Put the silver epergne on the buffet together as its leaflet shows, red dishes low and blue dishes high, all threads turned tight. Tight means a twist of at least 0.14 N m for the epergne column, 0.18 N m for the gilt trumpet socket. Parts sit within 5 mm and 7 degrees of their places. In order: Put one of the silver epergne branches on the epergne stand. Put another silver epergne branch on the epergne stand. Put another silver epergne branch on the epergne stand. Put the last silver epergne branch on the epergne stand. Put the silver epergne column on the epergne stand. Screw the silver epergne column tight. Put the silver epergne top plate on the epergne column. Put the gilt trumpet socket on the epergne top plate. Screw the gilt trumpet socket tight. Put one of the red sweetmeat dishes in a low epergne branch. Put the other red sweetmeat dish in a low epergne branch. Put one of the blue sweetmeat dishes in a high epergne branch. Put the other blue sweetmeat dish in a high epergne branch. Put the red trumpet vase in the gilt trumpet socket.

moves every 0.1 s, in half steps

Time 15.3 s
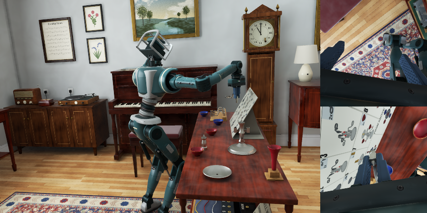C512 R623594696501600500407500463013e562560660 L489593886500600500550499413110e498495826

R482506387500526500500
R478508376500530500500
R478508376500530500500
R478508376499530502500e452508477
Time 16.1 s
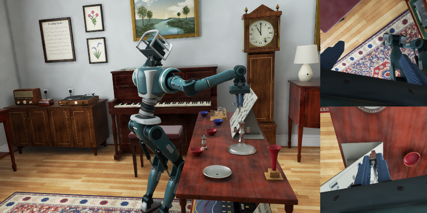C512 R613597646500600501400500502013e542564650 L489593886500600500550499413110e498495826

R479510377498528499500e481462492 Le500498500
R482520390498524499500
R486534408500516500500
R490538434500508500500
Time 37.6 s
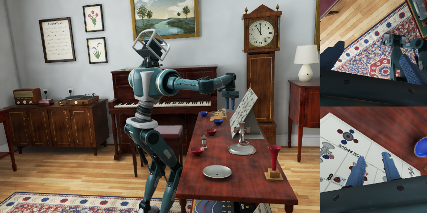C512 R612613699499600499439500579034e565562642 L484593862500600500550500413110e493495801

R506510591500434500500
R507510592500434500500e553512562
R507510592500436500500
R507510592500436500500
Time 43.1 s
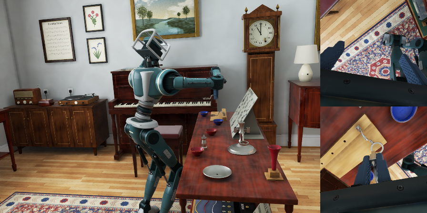C512 R602606771501600500434501425013e591565698 L484593862500600499550499413110e493495802

R448442447499538502500e499458449
R458454437499540502500e494464437
R471468424499542502500
R484484414499542502500
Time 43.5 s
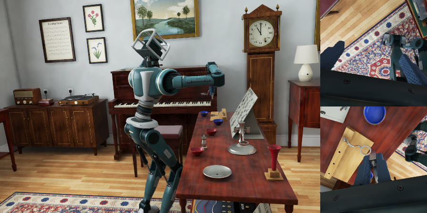C512 R593596757501600500415501447013e589558685 L483593862500600499550499413110e493495802

R494492409499540502500
R499500408499538502500
R501500407500536500500
R501500407500536500500
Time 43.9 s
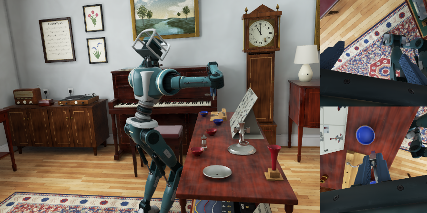C512 R592595738501600500404501473013e583559666 L484593862500600499550499413110e493495802

R499500408499538502500
R499500408499538502500
R501498407500538500500
R501498407500538500500
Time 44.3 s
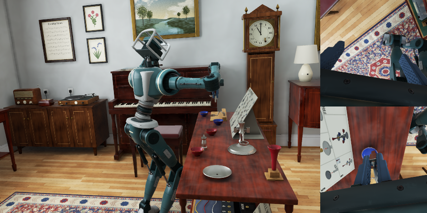C512 R592595718500600500400500502013e571559648 L484593862500600499550499413110e493495802

R500500416500534500500
R499500449500520500500
R499500482
hold
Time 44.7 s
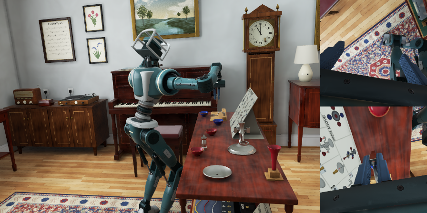C512 R591595706500600500402500518013e562559640 L483593862500600500550500413110e493495802

R502500501
R501500493500504500500
R500500462500516500500
R501498427500530500500
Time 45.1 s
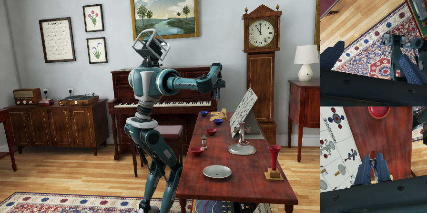C512 R592595703500600500403500522013e560559638 L484593862500600499550499413110e493495802

R500498409500536500500e430502450
R500500406500538500500e428506459
R500500409500538500500e429504465
R501498407500538500500e432502470
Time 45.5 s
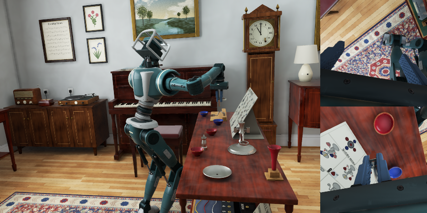C512 R591595685500600500411500545013e544559628 L484593862500600499550499413110e493495801

R500500409500536500500
R499500408500536500500e432488480
R499500408499538502500e437474484
R501498407497538500500e443468489
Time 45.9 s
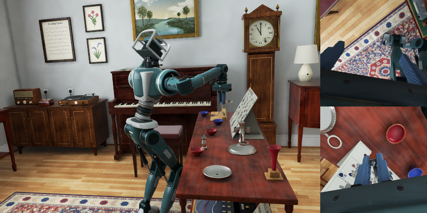C512 R591595663499600500429499570013e529557624 L484593862500600500550499413110e493495801

R503498408498538499500e451480492
R502500410498536499500e461492495
R501500407500538500500e465496496
R506500408500538500500e478494498
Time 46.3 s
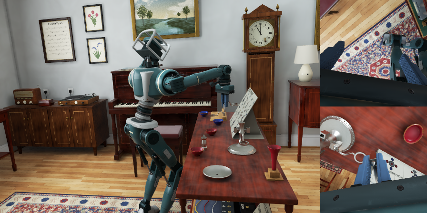C512 R591595646499600500448500585013e520554623 L484593862500600499550499413110e493495801

R522500413500538500500e500498500
R540500420498540499500e526502502
R557500430498538499500
R566500435498538499500
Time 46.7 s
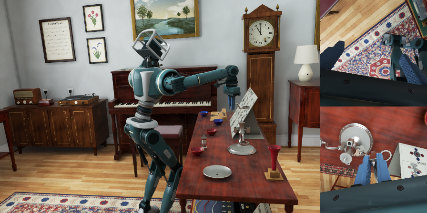C512 R596595627500600500475499597013e524554623 L484593862500600500550500413110e493495801

R571500439498538499500
R571500439498538499500
R568500442498534499500
R563504445498534499500
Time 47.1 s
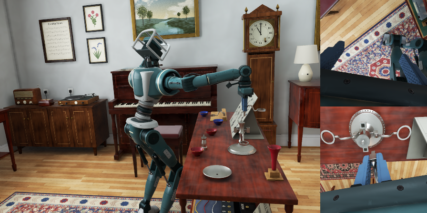C512 R612595612500600500506500600013e540554627 L484593862500600500550499413110e493495801

R538518461500526500500
R513530477498518499500
R492532491
R483528499500504500500
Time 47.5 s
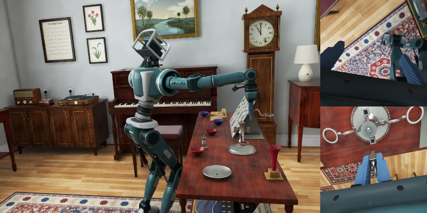C512 R616599606500600500520500598013e545555629 L484593862500600500550500413110e493495801

R488518503
hold
hold
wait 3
R499498502
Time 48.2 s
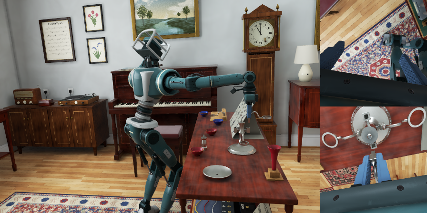C512 R614603606500600500521500598013e543555628 L484593862500600500550500413110e493495801

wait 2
R502500501
hold
R500502500
R497512500498498499500
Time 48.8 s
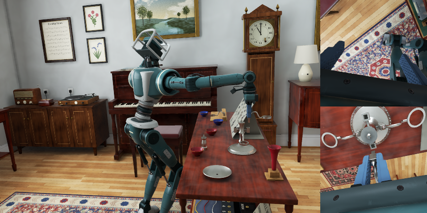C512 R614603606500600500521500598013e543555628 L484593862500600500550500413110e493495801

R496524502e491506495
R496528502
R497526500
R498522499
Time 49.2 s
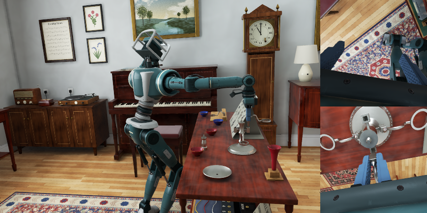C512 R613608607500600500520500598013e541556628 L484593862500600500550499413110e493495801

R500520500
R500520500
R500522500
R501522498
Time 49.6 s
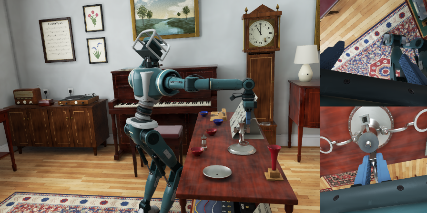C512 R613613607500600500520500598013e541556628 L484593862500600500550500413110e493495801

R501518498
R502510501
R502504501
hold
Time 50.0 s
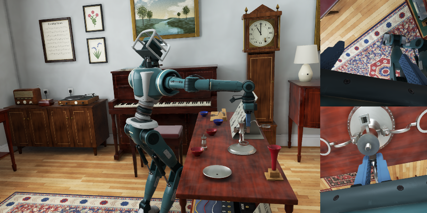C512 R613615607500600500520501598013e542556628 L483593862500600500550499413110e493495801

hold
R502502501501500498513
hold
hold
hold
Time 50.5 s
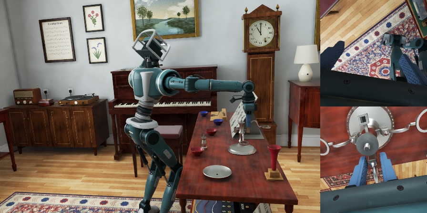C512 R613615607500600500520500598026e541556628 L484593862500600500550500413110e493495801

R498486499
R498464499
R498442499
R500426500
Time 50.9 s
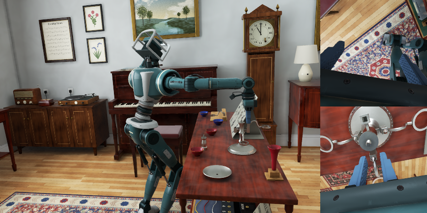C512 R613609607501600500520500598026e541555628 L484593862500600500550500413110e493495801

R500432510500494500508
R496454528499484502500e491502498
R490480555499470502500e481504492
R485506587500452500500
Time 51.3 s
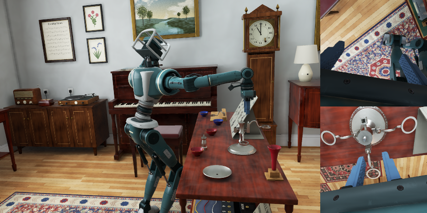C512 R612598613500600500509500600034e539555627 L484593862500600500550500413110e493495802

R479522608502440501500
R477528617502436501500
R478528620500436503500
R479528621500434503500e500504500
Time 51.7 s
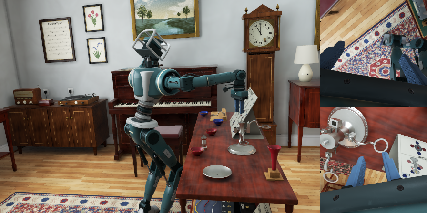C512 R608603637500600499464501593034e535554626 L483593862500600500550500413110e493495802

R479530621502432501500e509512502
R478530622502432501500
R478528622500434500500
R479528621500434500500
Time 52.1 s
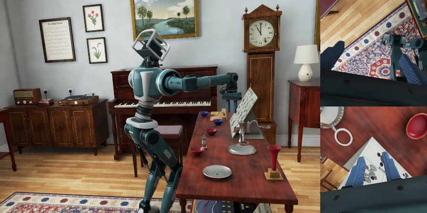C512 R604609662500600498424501565034e539555627 L483593862500600500550500413110e493495801

R481528619502434501500
R486526619502436501500
R493522619500436500500
R499518621500434500500
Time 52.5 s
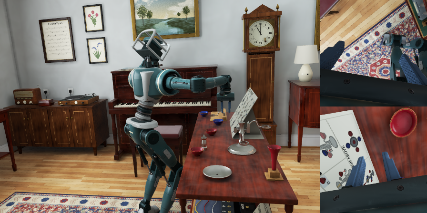C512 R602615688500600498402501522034e552558633 L484593862500600500550500413110e493495801

R508516623500432500500
R517514622500434500500
R521514623500436500500e586526588
R522512621500436500500
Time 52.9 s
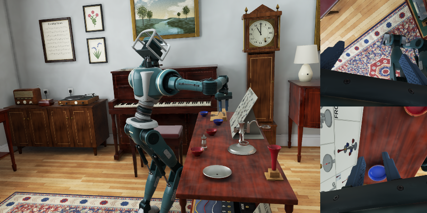C512 R605618714501600498404500473034e571565649 L484593862500600500550500413110e493495801

R522510621500434500500
R523510620500436500500
R524510622501436498500
R522512621501434498500
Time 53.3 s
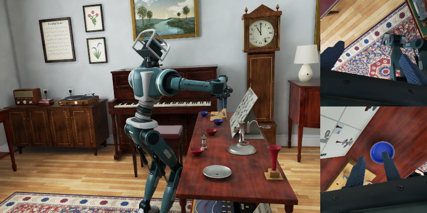C512 R610620740501600498428499431034e585569671 L484593862500600500550500413110e493495801

R522512618501434498500
R522510618501436498500
R521516603501446498500
R517526579501458498500
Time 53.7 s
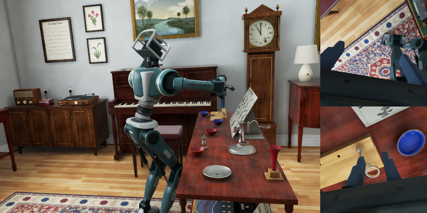C512 R615623765503600498466499406034e590571695 L484593862500600500550500413110e493495801

R511536551501472498500
R506540525501486498500
R502530507
R502514501
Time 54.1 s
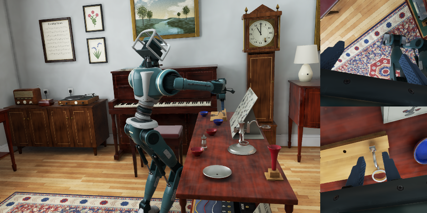C512 R617630772503600499479500402034e590574702 L484593862500600500550500413110e493495801

hold
hold
R508518499
R515538497
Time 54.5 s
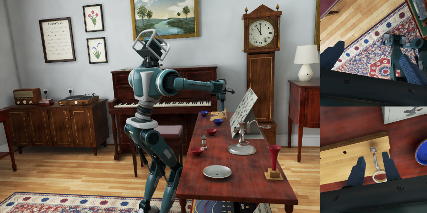C512 R617632772504600499479500402034e589574702 L483593862500600500550500413110e493495801

R512546497
R506540499501500498500
R502524501
R500510500
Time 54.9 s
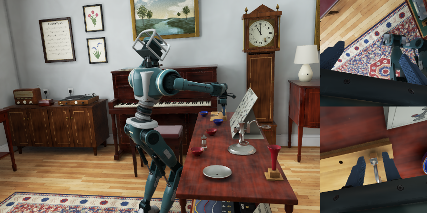C512 R619640772504600499479500402034e589578703 L484593862500600500550500413110e493495801

hold
R500500500500500500466
hold
hold
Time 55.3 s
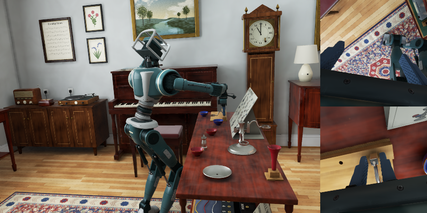C512 R619640772504600499479500402020e589578703 L484593862500600500550500413110e493495801

hold
hold
hold
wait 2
R500496500500500503500
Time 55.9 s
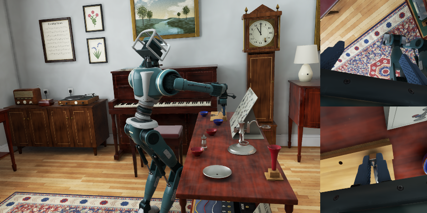C512 R619640772504600499479500402013e589578703 L484593862500600500550500413110e493495801

R500490500502500507500
R500482500501500506500
R501472498
R502458497
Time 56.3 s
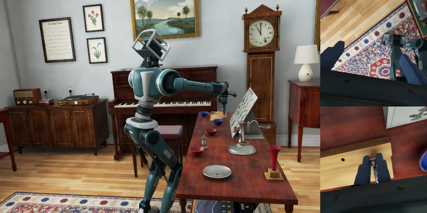C512 R619637772501600500479500402013e589576703 L484593862500600500550500413110e493495801

R503448490500496500500
R507444465500490500500
R512442436500484500500
R520438409500478500500
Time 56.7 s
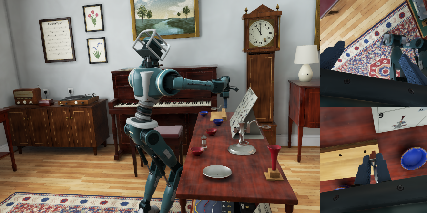C512 R621623762502600500487500401013e590571695 L484593862500600499550499413110e493495801

R523438396500474503500
R523438389499472502500
R523438389499470502500
R525436387499470502500
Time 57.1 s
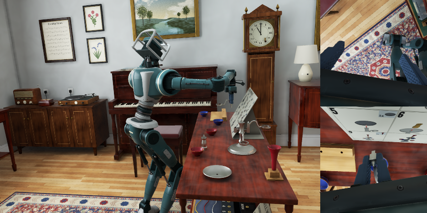C512 R626610738500600500509500400013e587565677 L484593862500600499550499413110e493495801

R522438390500472500500
R522438393500474500500
R522444400499474502500
R517458427499480502500
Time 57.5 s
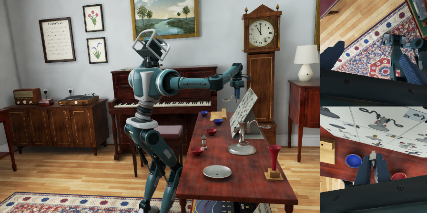C512 R630597716500600500528501404013e582561663 L483593862500600500550499413110e493495801

R510474452500488500500
R504488478498494499500
hold
hold
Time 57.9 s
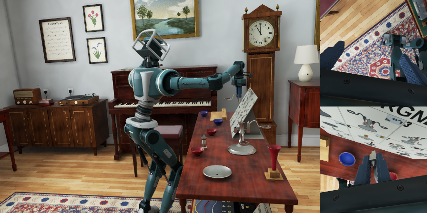C512 R631595712500600500532500405013e580560660 L484593862500600500550500413110e493495801

hold
R500498500 B500500499
B498498490
B495493473
